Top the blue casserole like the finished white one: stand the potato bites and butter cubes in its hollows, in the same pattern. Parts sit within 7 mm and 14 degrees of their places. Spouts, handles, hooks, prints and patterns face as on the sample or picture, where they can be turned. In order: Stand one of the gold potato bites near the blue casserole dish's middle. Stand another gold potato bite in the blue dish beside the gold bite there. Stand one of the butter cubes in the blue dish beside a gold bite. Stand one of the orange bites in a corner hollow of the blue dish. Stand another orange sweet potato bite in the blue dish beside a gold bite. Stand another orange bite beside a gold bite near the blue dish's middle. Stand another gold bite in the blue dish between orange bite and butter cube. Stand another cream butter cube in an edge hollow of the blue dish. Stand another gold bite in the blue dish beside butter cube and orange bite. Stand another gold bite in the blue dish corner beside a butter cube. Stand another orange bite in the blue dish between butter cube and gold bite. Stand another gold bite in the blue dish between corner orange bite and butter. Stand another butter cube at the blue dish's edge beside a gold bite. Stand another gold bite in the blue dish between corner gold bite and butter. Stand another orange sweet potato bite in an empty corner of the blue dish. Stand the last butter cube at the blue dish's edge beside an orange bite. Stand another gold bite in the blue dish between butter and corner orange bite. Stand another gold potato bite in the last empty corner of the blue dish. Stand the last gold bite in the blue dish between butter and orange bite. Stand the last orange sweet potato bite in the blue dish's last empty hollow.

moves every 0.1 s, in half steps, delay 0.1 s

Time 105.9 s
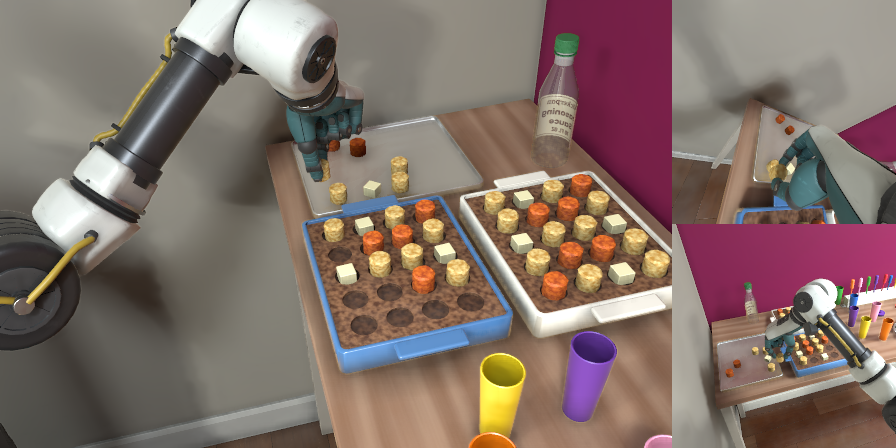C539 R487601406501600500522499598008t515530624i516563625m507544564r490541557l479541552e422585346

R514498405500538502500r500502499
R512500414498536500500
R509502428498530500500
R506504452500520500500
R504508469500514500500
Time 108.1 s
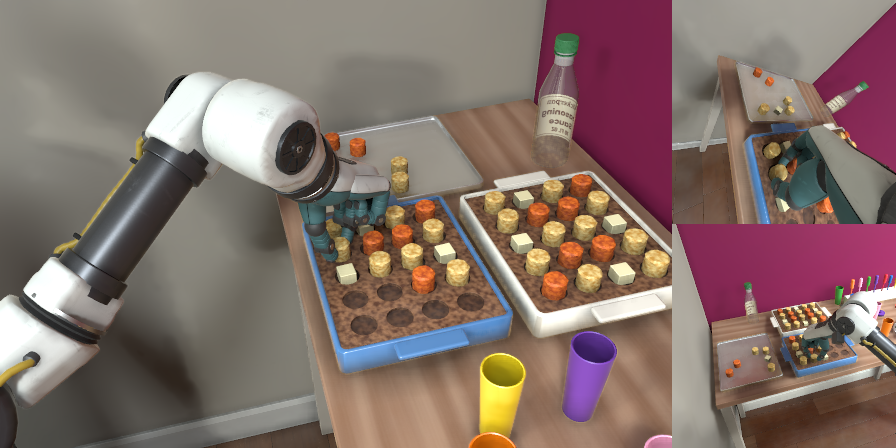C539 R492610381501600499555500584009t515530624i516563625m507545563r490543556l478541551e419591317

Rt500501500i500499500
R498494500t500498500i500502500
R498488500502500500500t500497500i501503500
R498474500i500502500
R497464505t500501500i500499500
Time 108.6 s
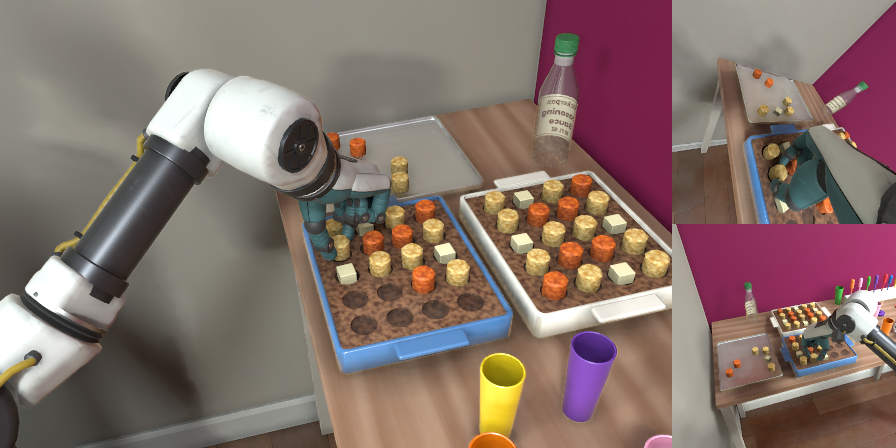C539 R492609381500600500555500584013t515528624i516566625m507545563r490543556l478541551e420590317

R496462528t500496500i500504500m500499505r500498504l500499502
R495470554t500495500i500505500m500499506l500498505
R495480583500498500500i499505500m500500506r500498507l500499504
R493488600m499500506r500500504
R492492604i499501500m499500505r500500502l500500502
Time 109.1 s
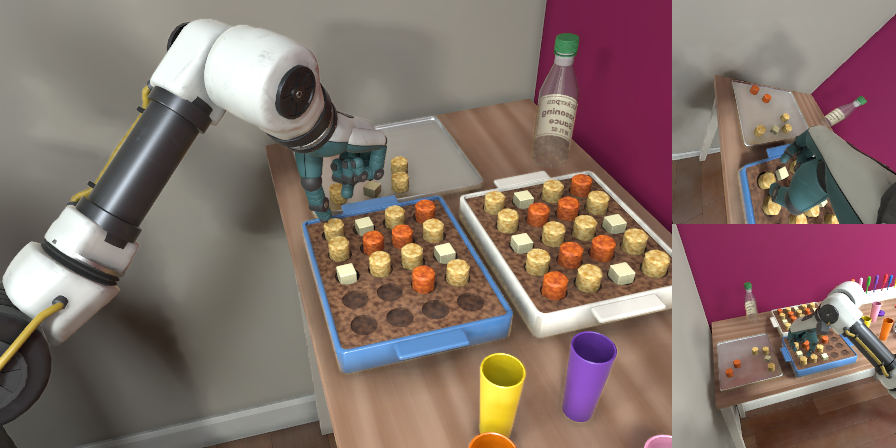C539 R491603394499600501554500584019t515523624i515570625m507544569r490541561l478540555e421589330

R492494606m500500502r500500502
R493496604m500500502
R492498604r500500502l501500502
R492500604r500500502
R492502606500498498500m500500501
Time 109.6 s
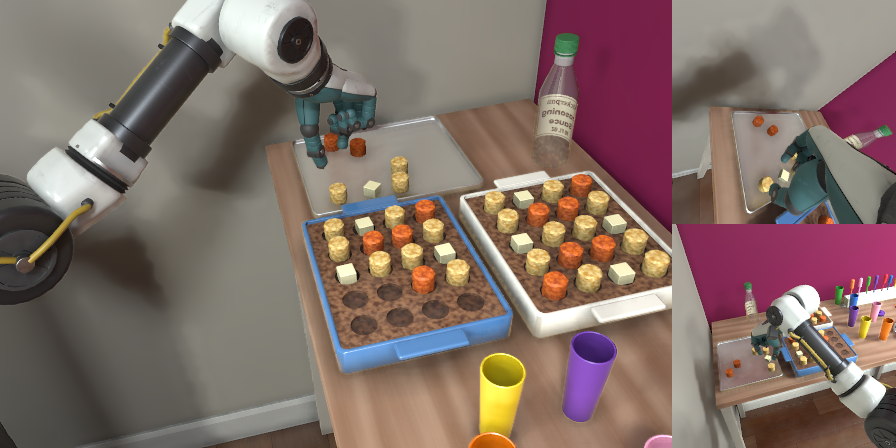C539 R490603421499600500554500584020t515523624i515571625m506543573r490541564l478540558e417583358

R493508604r500499501l500500501
R493512600l500499501
R493518583
R495520562
R496520538
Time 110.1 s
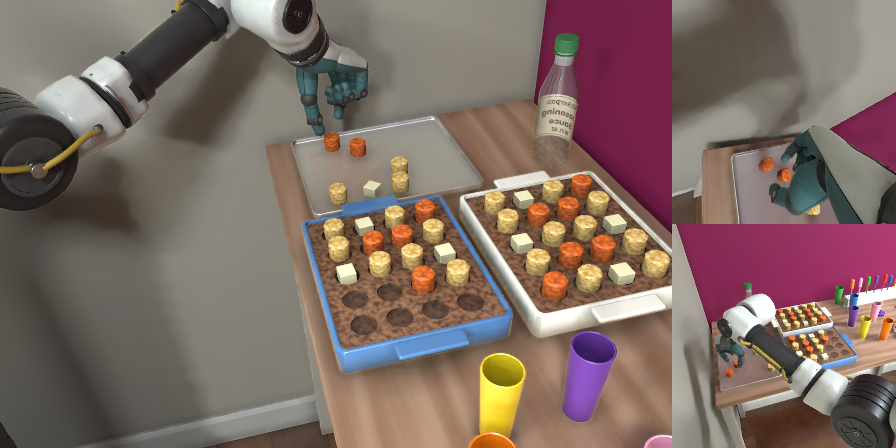C539 R488607447499600500553501585020t515523624i515571625m506543574r490540566l479539559e416568377

R497516517
R497510505
hold
hold
hold
R498510500
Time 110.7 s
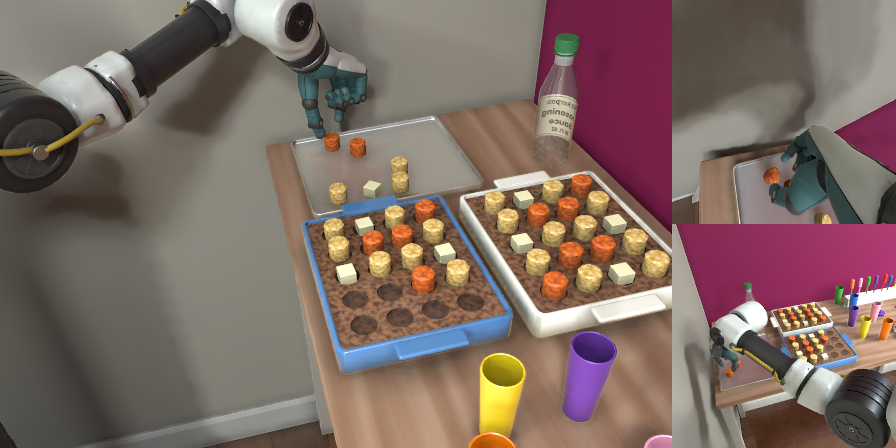C539 R488610450500600500553500585020t515523624i515571625m506543574r490540566l479539559e416567378

R500524500
R500526500
R498518500t500505500i500495500
R498510498t500511500i501489500
R498506498i501489500
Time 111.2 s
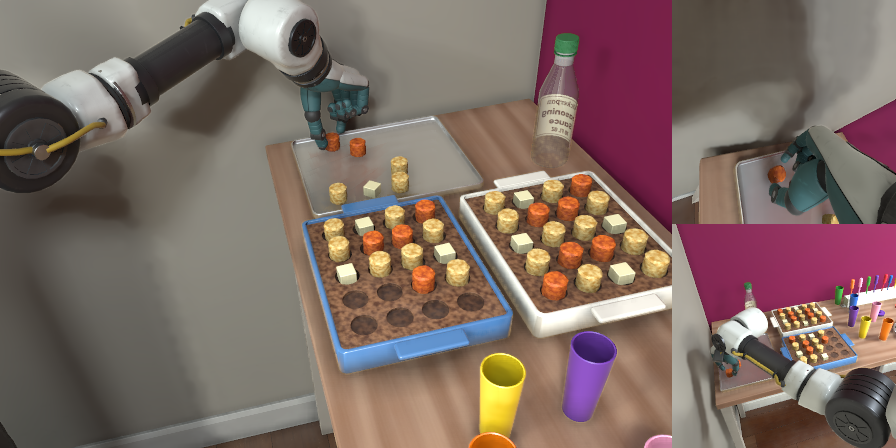C539 R489615450500600500553500585019t515523624i515571625m506543574r490540566l479539559e416567378

Rt500501500i500498499
Rt501504499i501495498m500500498r500501498l500501498
Rt501509497i501491497m500500497r500500497l501500497
Rl501501497
Rt501510498i501491498m500500497r500500497l501501497
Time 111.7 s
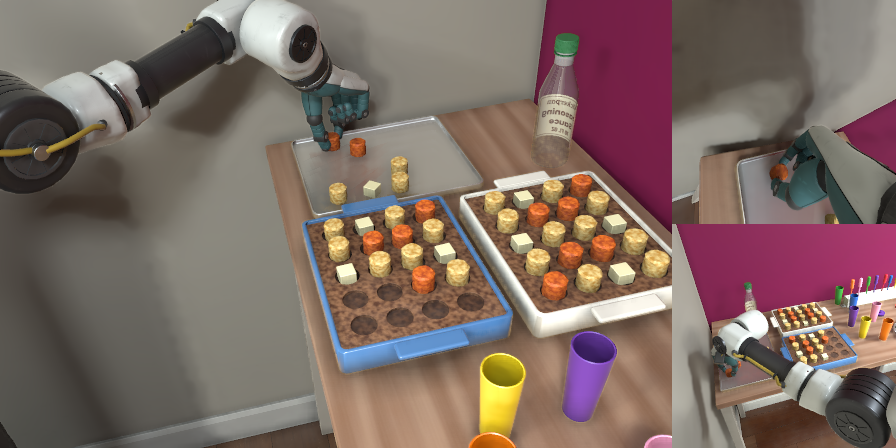C539 R489616450500600500553500585009t515530624i516563625m506544573r490540564l479539558e416567378

R496492499m500500497r500500497
R496482499m500500497r500500497l500500498
R495464497i501490497m500500497r500500497l500500498
R497446495
R500442473m500500497r500501497l500501498
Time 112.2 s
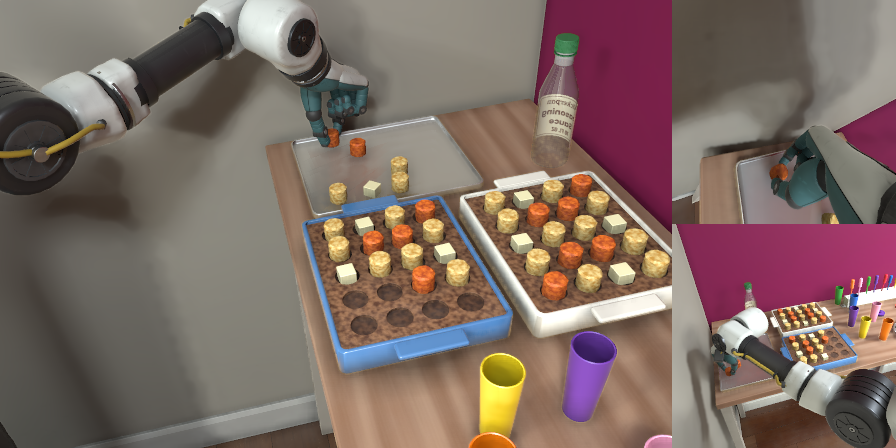C539 R489613450500600500553500585008t515531624i515563625m507544568r491540560l479540554e416567377

R504448440
R507462409m500500497l500501498
R508474396r499501499
R508482396
R507488396m500501498r499501499
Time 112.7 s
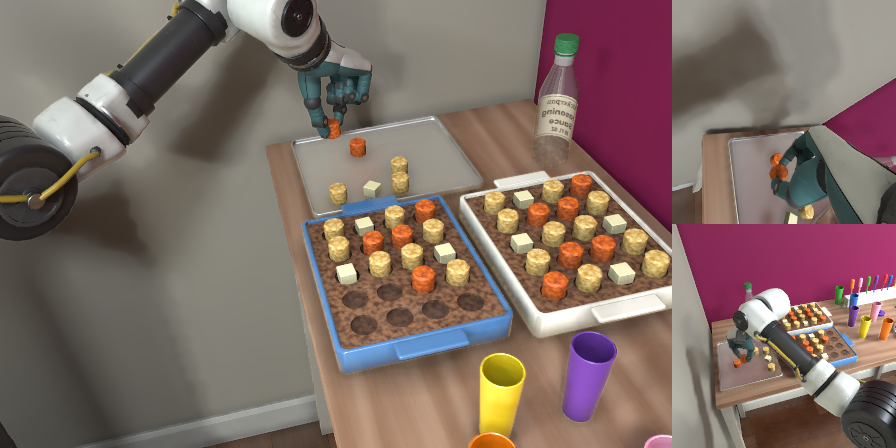C539 R490602433500600501553499585008t515530624i515563625m507544564r490541557l478541551e416576368

R506492394
R508494394
R508494394
R508496394500502500500
R506498394
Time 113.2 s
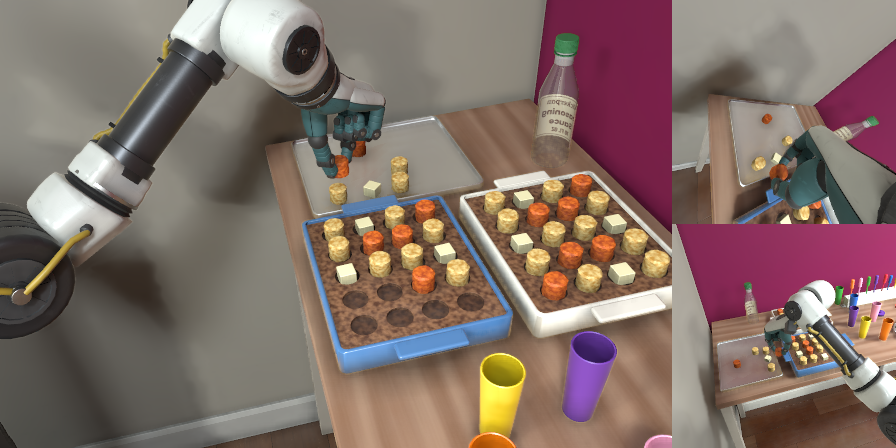C539 R493601406500600500553499585009t515530624i515563625m507545562r490542556l478541551e420586347

R507498396
R508496396
R508496396
R508496396
R507498396
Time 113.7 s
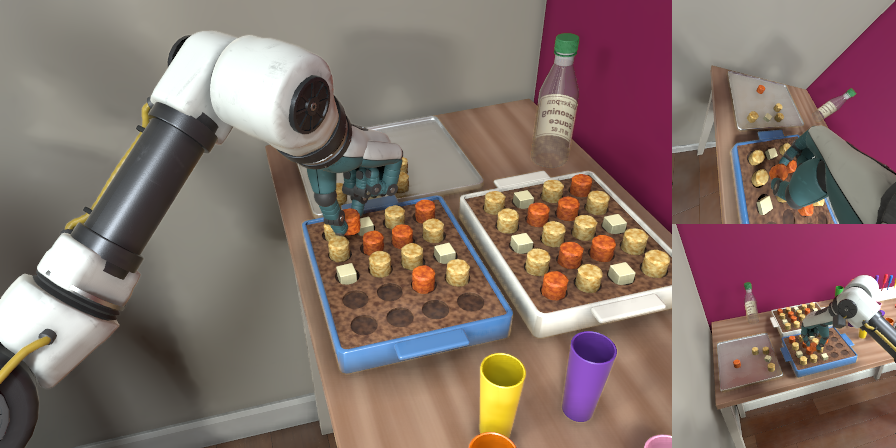C539 R495601376501600500554499584009t515530624i515563625m507545562r490542556l478541551e426584306

R506500405
R504502421
R502504444
R501506465
R501504484
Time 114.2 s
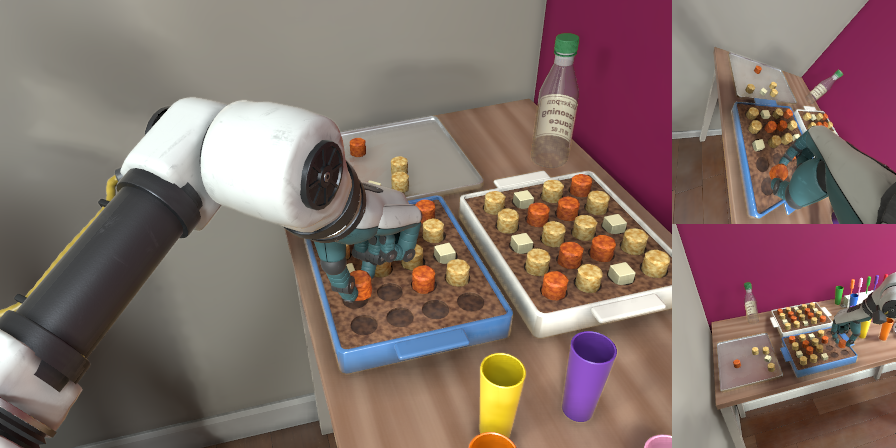C539 R497603356500600500554499584009t515530624i515563625m507545562r490542556l478541551e429566278

hold
R500498498
hold
hold
R498512500498502500500t500510497r500501499
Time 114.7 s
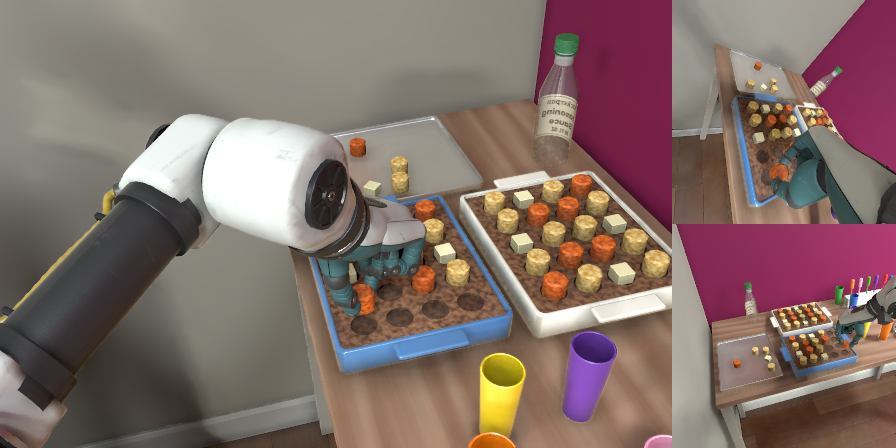C539 R497604354500600501554499584009t515530624i515563625m507545562r490542556l478541551e429565277

R498526500
R498530500
R498522500
R496514501
R498508500
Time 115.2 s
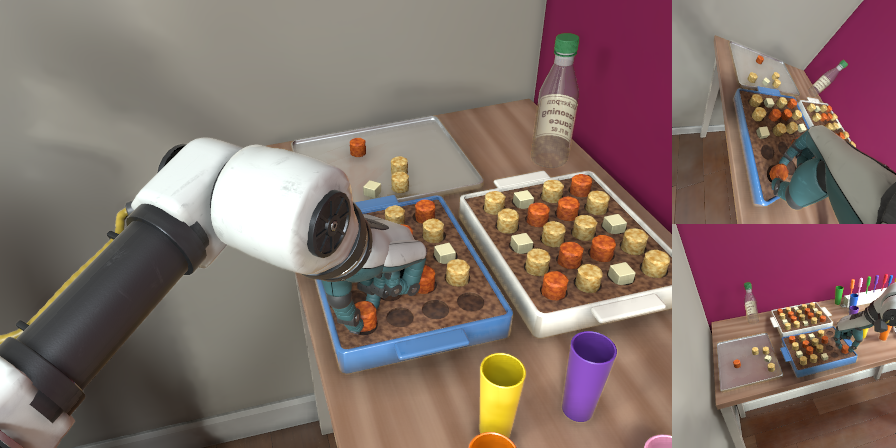C539 R497610354500600500555500584008t515531624i515563625m507545562r490543556l478541551e426571280

R498502500
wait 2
Rt501505499i501495499
Rt501500500i500499500
R498494500t500498500i500502500
R498490500t500496500i500504500
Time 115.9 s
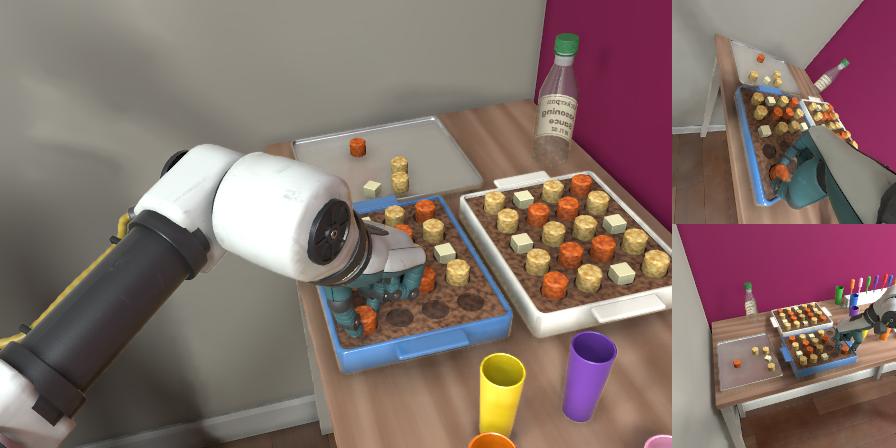C539 R497611354500600500555500584009t515530624i515564625m507545562r490543556l478541551e426571280

R498478500
R497466505t500497500m500500501r500500501l500500501
R499460523i500501500m500499506r500500503l500500503
R502464547t501502500i500499500m500499512r500498510l501498509
R504476575t501501500i500499500m500500507r500498506l501498505
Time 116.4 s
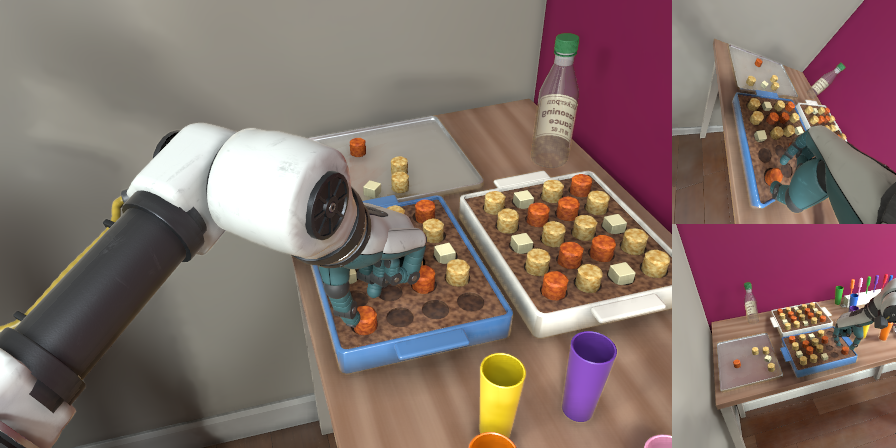C539 R497605356500600500555500584015t514526624i515568625m507544564r490542557l478541552e428570281

R504486593m500500503r500499503l500499503
R505492601500498498500m499500502r500500502l500500502
R505494601l500500502
R503498602
R503498602500500500500m500500501r500500501
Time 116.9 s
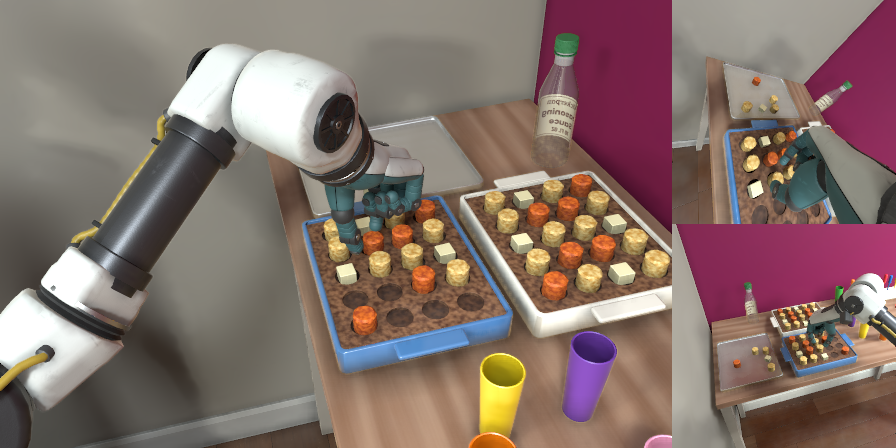C539 R499602378500600500554500584013t515527624i515567625m506543573r490541565l478539559e427585315

R505500599
R505504599
R505508599
R504512597
R503516581
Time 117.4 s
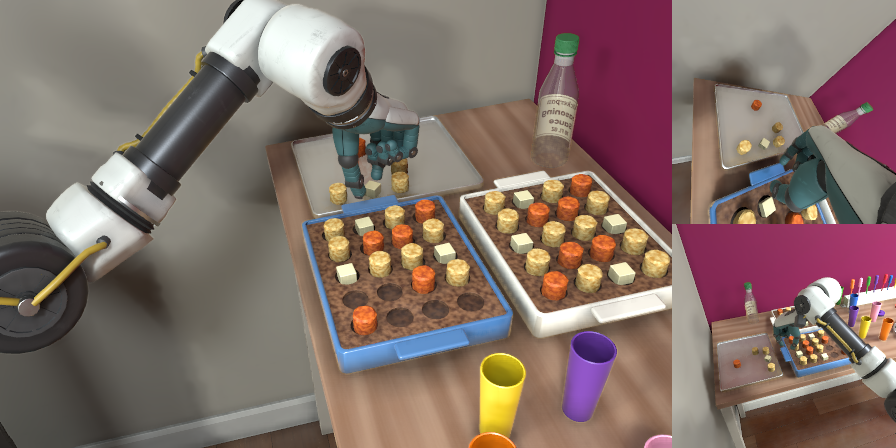C539 R501604407499600500554501584013t515527624i515567625m506543574r490541566l478539559e425581351

R500520559
R501520535
R499516516
R499508504
R498502500
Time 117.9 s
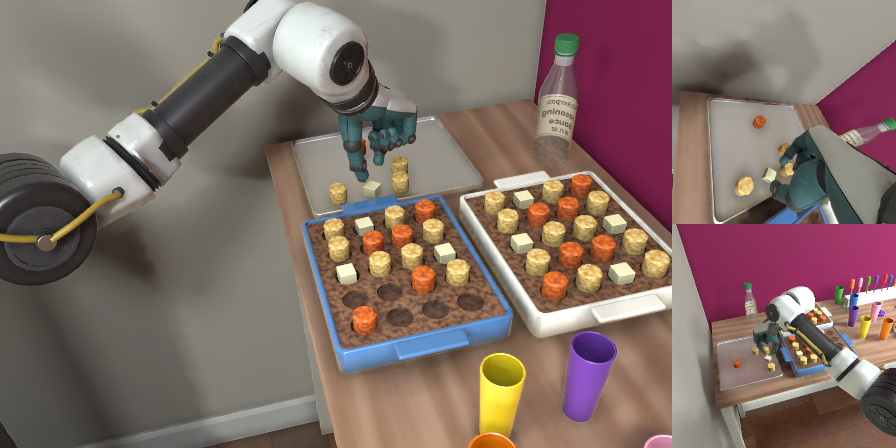C539 R502610419500600500554500584013t515527624i515567625m506543574r490541566l478539559e424578358

hold
R496496499500498500500
hold
R498496498
hold
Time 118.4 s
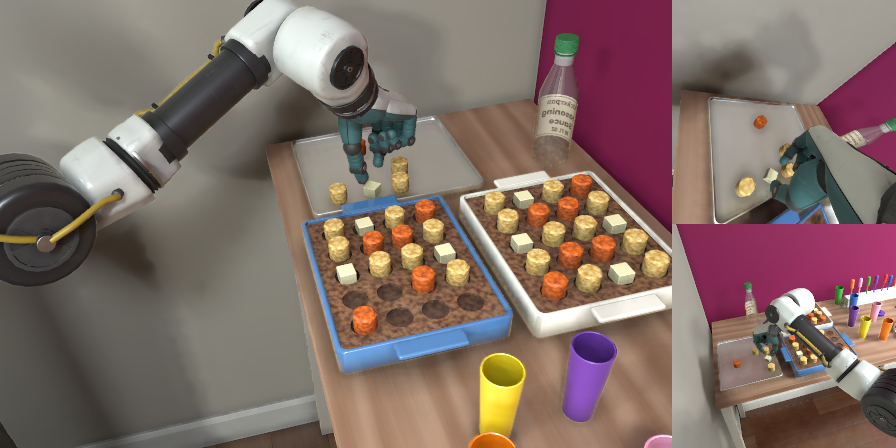C539 R502610419500600500553500585013t515527624i515567625m506543574r490541566l478539559e424578357

hold
R498512502500502498500
R498528502
R498530500
R498520500t500505500i500495500
R498512500t500501500i500499500
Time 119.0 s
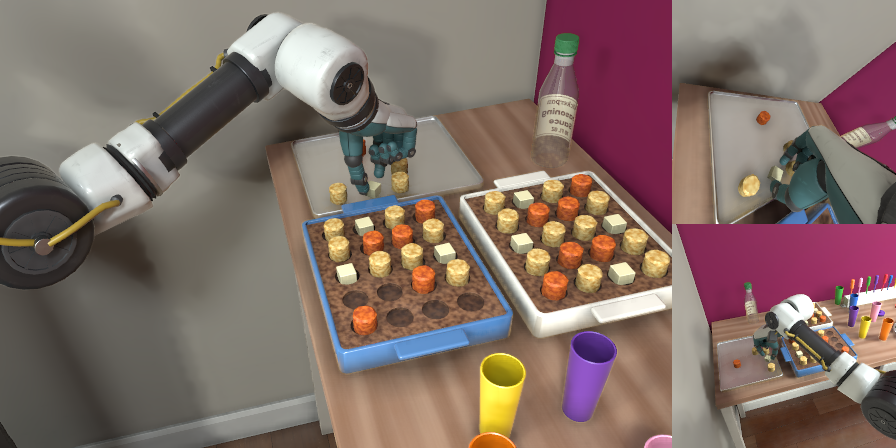C539 R502616419500600500554500584013t515527624i515567625m506543574r490541566l478539559e423579357

R498506500t500506499i500494499m500500499r500500499l501500499
R498500500t499503500i500495500m500500501r500500501l501500500
Ri500496500
Rt500499500i500501500
Rt501504499i501497499m500500499r500500499l500500499
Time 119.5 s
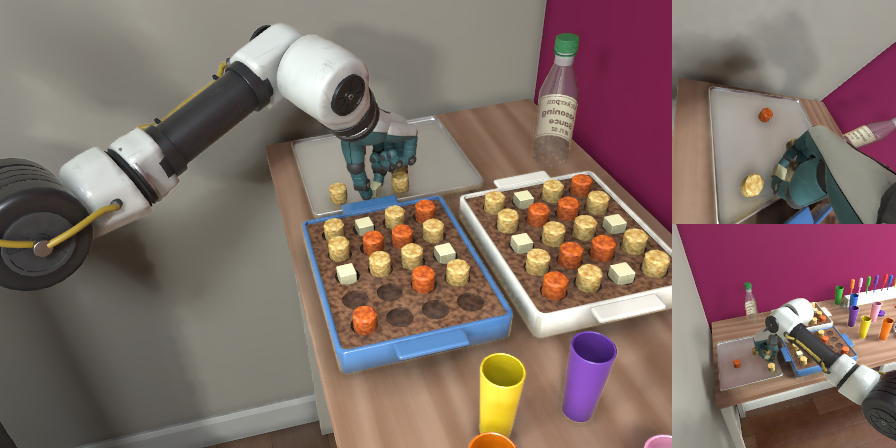C539 R502617419501600500554500584007t515531624i515562626m506543574r490541566l479539559e423579357

Rt501508497i501492497m500500497r500500497l500500497
R498490498t501509497i501491497
R498480498502500502500t501510497i501490497m500500497r500500497
R498460498m500500497r500500497l501501498
R498440498m500500497l501501498
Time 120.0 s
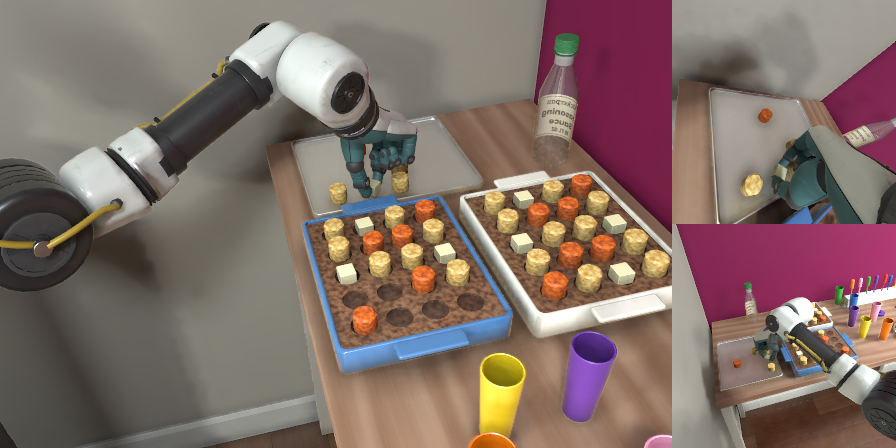C539 R502616419500600500554500584005t515532623i516561625m506543572r490540563l479540557e423579357

R501434484500506500500m500500497r500500497l501501498
R508442453500518500500m500500497r500500497l500500498
R514460423498530500500
R518476404498536500500m500500497r500501497l500500498
R521490395500538500500
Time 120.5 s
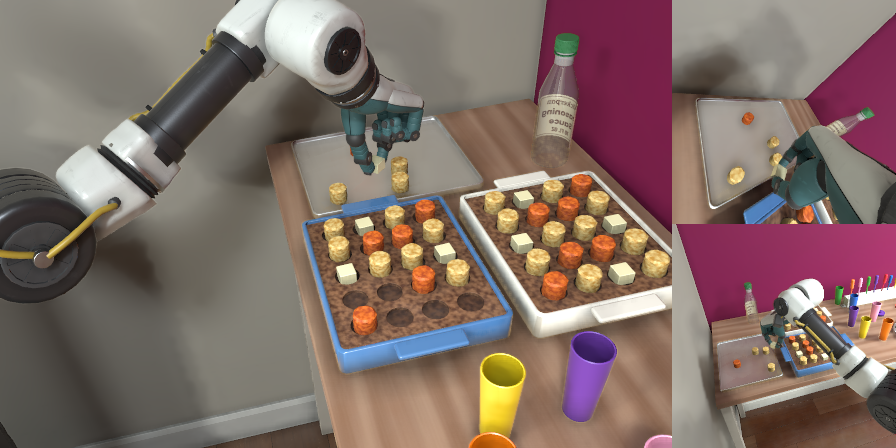C539 R504603410500600500563500577005t515532623i516560625m506544567r490540559l479540554e425580352

R520496393500540500500m500500497l500501498
R520498393500540500500
R521496395500538500500m500501498r499501499
R521498395498538500500
R521498395498538500500
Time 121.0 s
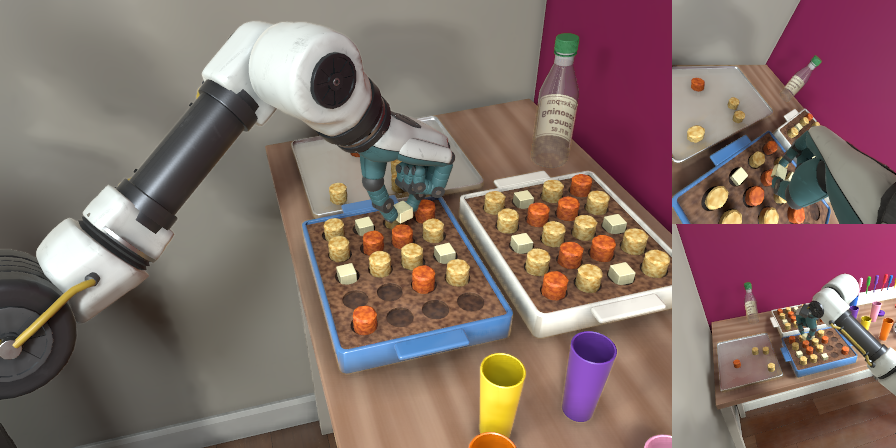C539 R510602383500600501586499551005t515532623i516560625m506544564r490541557l478541551e426585332

R518500404500536500500
R514502421500530500500
R509504445500522500500
R505506464498514500500
R502506481498508500500
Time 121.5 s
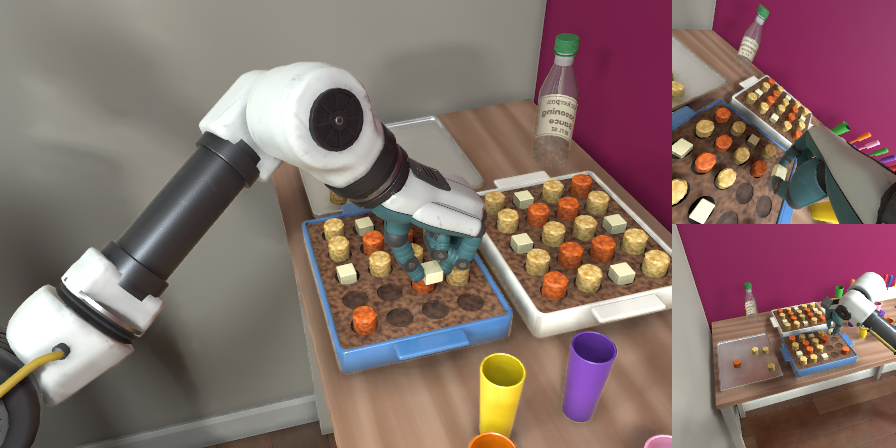C539 R515604359500600501597500523006t515532623i516560625m506545563r490542556l478541551e428584313

hold
hold
hold
R496510501500502498500
R497524503
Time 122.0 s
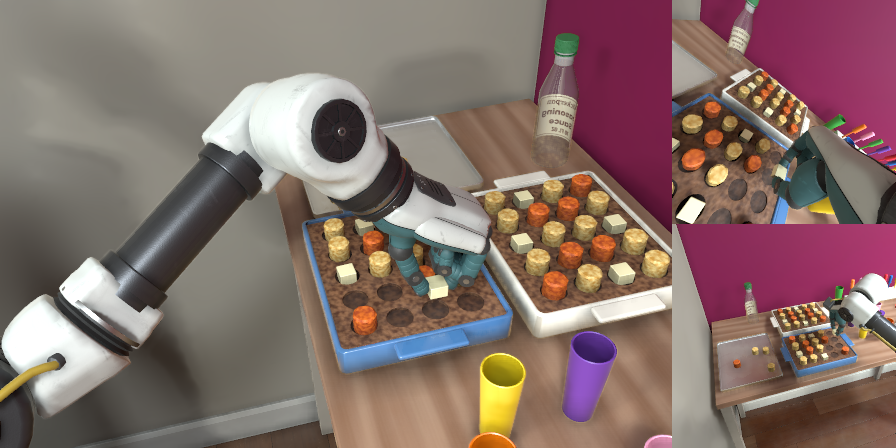C539 R515605358500600500598500520006t515532623i516560625m506545563r490542556l478541551e427584312

R497528503
R498520500500502500500
R498512498
R498506500
R498500500
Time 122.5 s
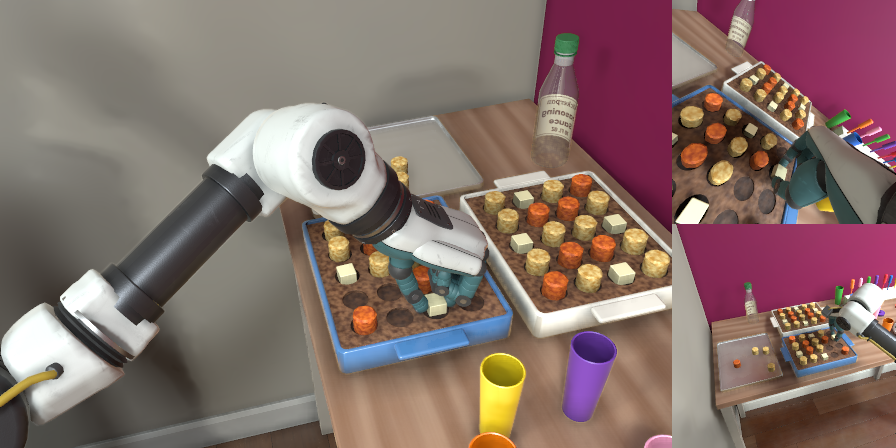C539 R515611358500600500598500519006t515532623i516560625m506545563r490542556l478541551e425586313

hold
hold
R498498500t501505499i501496499
Rt500501500i500500501
R498496500t500498500i500502500
R498492500t500497500i500503500
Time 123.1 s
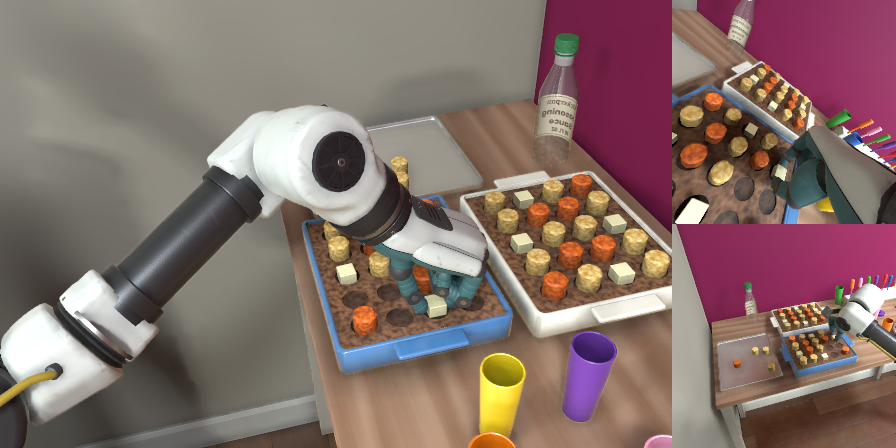C539 R515611358500600500598500519007t515531624i516561625m506545563r490542556l478541551e425586313

R498478500
R497462505
R495456526500496500500i499503500m500500502r500500502l500499503
R494460550500492500500t500494500i499507500m500499507r500499506
R495472581500490500500m500499505r500500505l501497504
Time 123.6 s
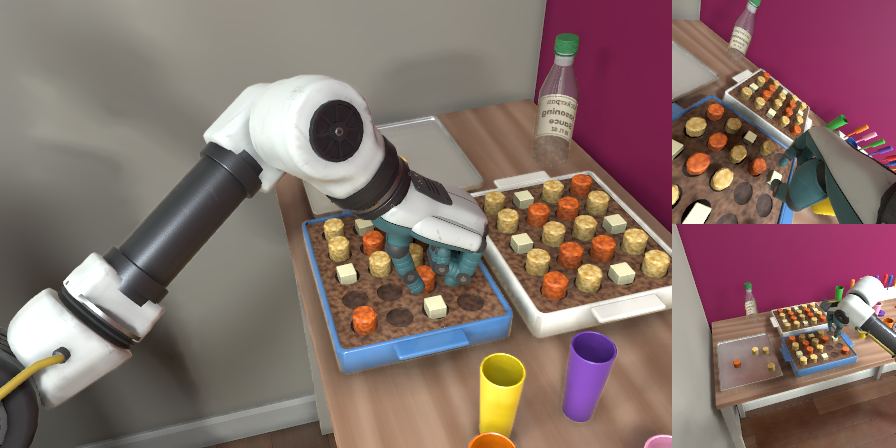C539 R515605361500600500598500520011t515528624i515565625m507545564r490542558l478541553e427585315

R493486600498488500500i500505500m500498505r500499503l501499504
R491492612500488500500m500499504r500500502l500500503
R491494612500488498500r500500502l500501503
R491496612500486498500m500501504r500500502l500500502
R491498612500486500500m500500502r500500502
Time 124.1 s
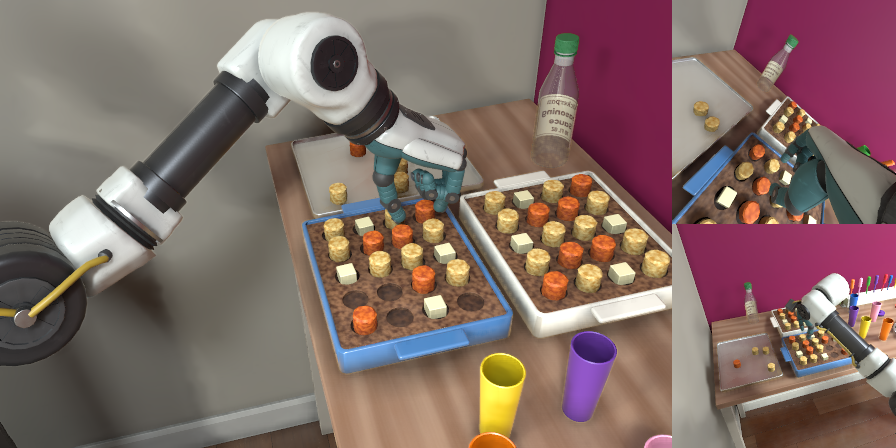C539 R514603388500600500595500530019t515523624i515571625m507542572r490541563l478540558e426584341

R493500610500488500500m500501502r500500502l501500501
R493504610502488498500l501500501
R491508610502486498500r500499501
R492512606500486500500
R492516588500490500500
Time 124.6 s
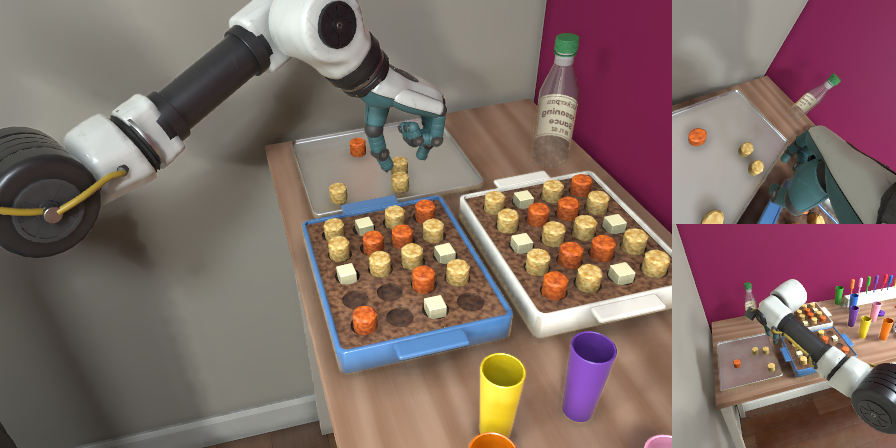C539 R512605419499600499590501543020t515523624i515571625m507543574r490540566l479539559e425571366

R494520567502492498500
R494522540502494498500
R496516519
R497508507
hold
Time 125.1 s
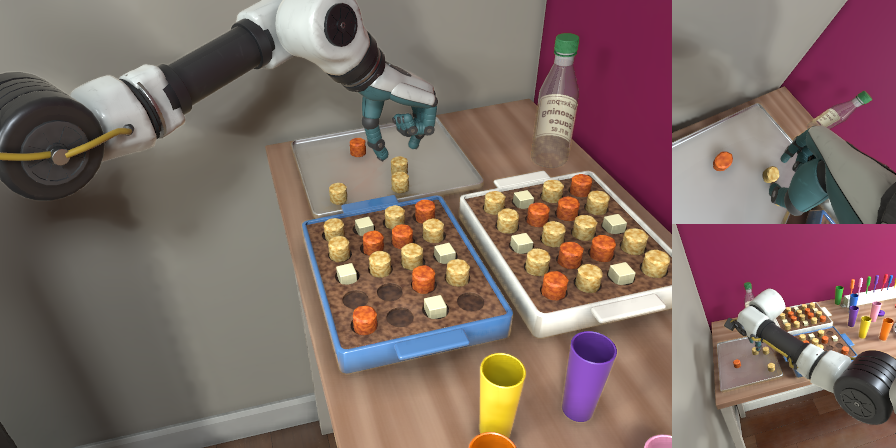C539 R512610430500600500588500547020t515523624i515571625m507543574r490540566l479539559e425565372

hold
hold
R498510498
R498524500500500502500
R498526500
R498516500t500504500i500495500
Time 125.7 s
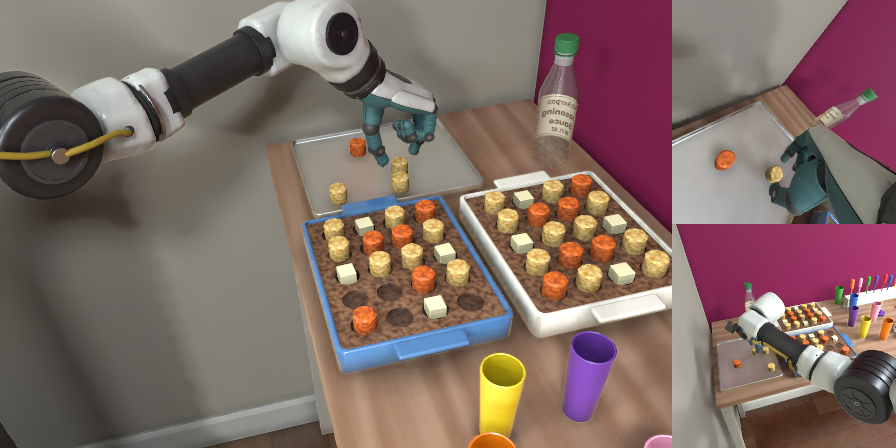C539 R512614430499600500588501547020t515523624i515571625m507543574r490540566l479539559e425564372

R498508498t500510500i500489500
R498504498i500489500
Rt500500501i500499499
Rt500504499i501496498m500500499r500500499l500500499
Rt501509497i502492497m500500497r500500497l500500497
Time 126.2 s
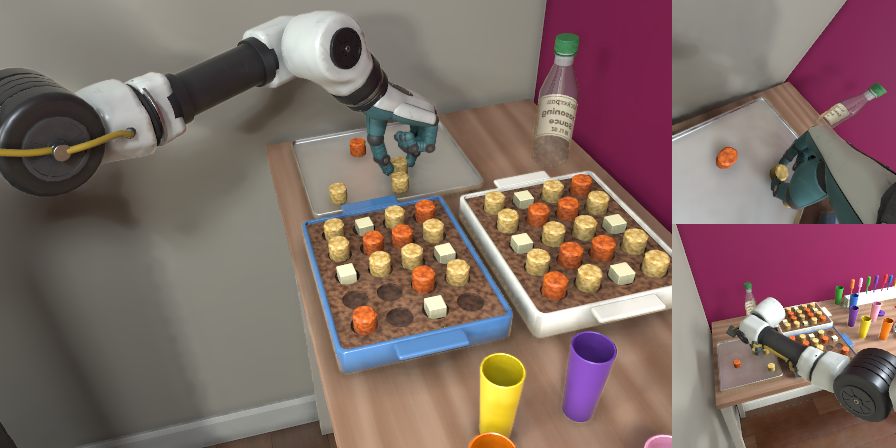C539 R512616430499600500588500547010t515529624i515564626m507544574r490540566l479539559e426564372

Rt501510497i501491498l501500497
Ri501491498m500500497r500500497
R496490501m500500497r500500497l501501498
R496480501500500498500t501509498i501490498m500500497l500500498
R496462499500502498500m500500497r500500497l500500498
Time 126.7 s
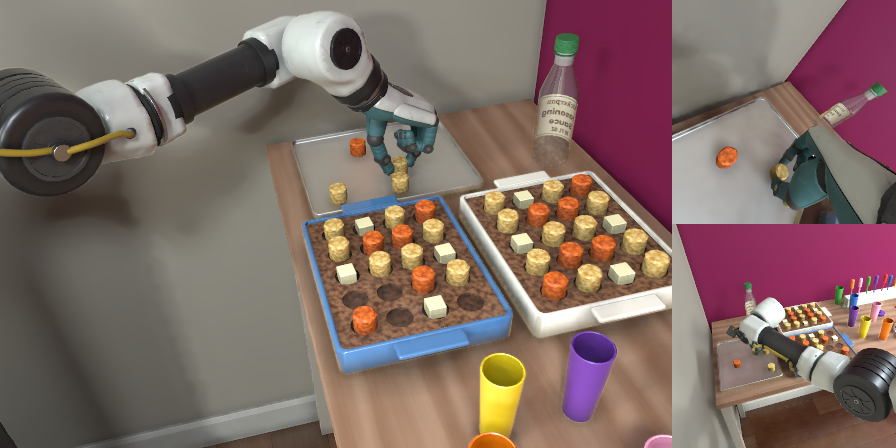C539 R512616430499600500588501547008t515530624i516563625m507544570r490540562l479540556e426564372

R497446495500504498500m500500497r500501497l500500498
R495442477500514500500
R493452446500526500500t501510497m500500497r500501498l500501498
R492464422500534500500
R491474412500536500500m500500497r500501498l500501498
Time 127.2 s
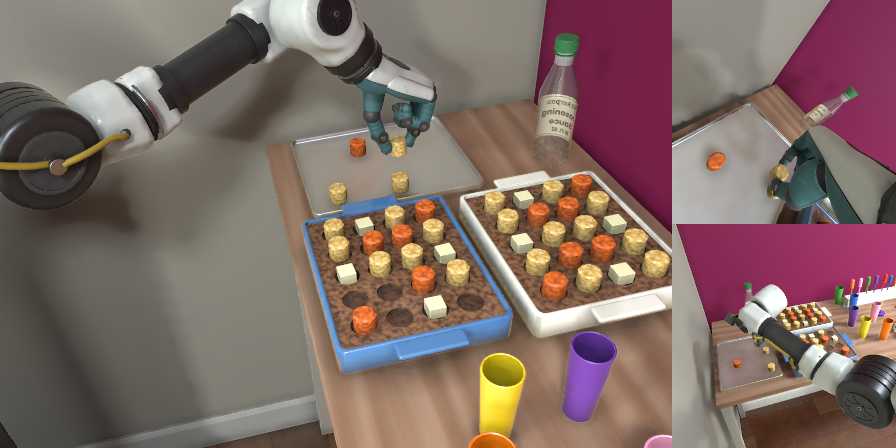C539 R511605423501600500594499535008t515530624i515562625m507544566r490541558l478540553e423571368

R491482408500536500500
R490488406498536500500
R491490408498536500500m500501499r500501499l500501499
R493492408498538500500
R491494408500538500500
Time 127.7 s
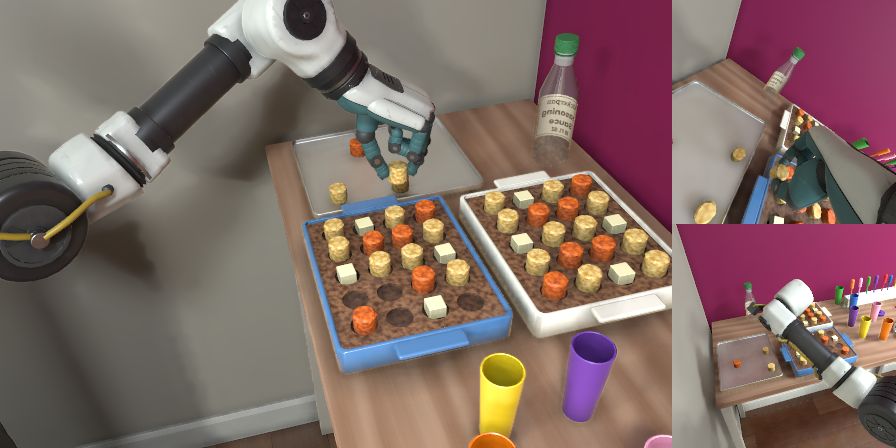C539 R510601402501600500600499507008t515530624i515562625m507544563r490542556l478541551e420580359

R491494408500536500500
R491496408498536500500
R491496408498536500500
R491498408500538500500
R491500408500538500500
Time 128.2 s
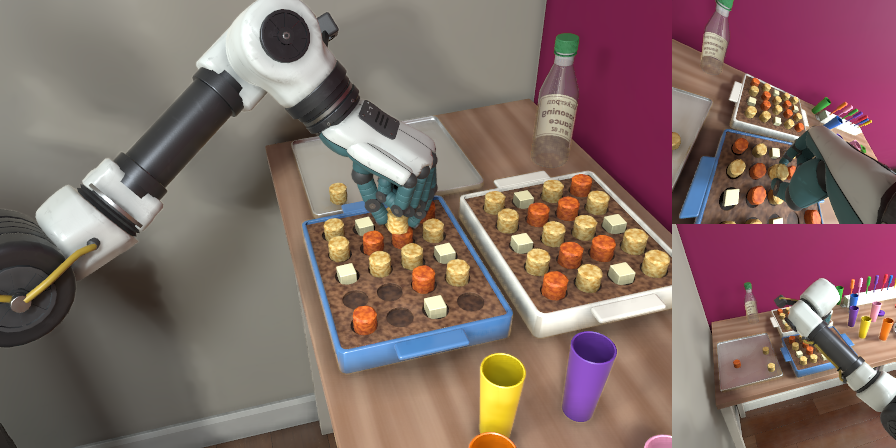C539 R508601378501600500596499474009t515530624i515562625m507545563r490542556l478542551e420586346

R493502418498534502500
R494502432498526502500
R494502452500520500500
R493506469500514500500
R495504487498508500500
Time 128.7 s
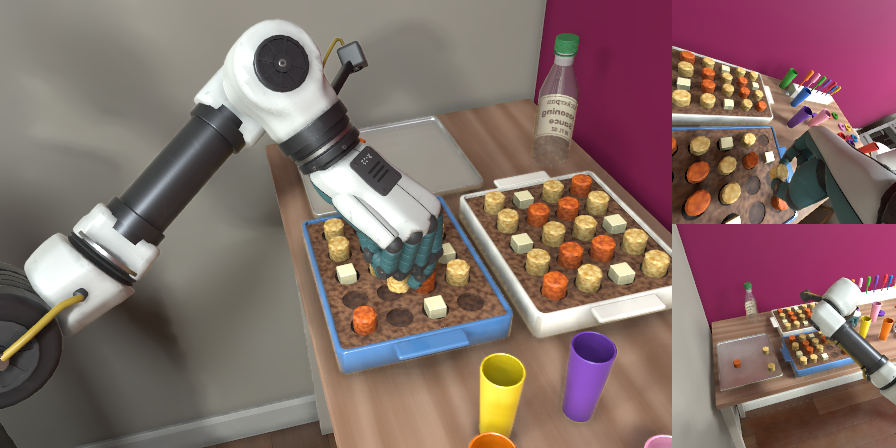C539 R506603357500600501585500447009t515530624i515562625m507545563r490542556l478542551e422588332

R497500495
hold
hold
R500512500
R500526500
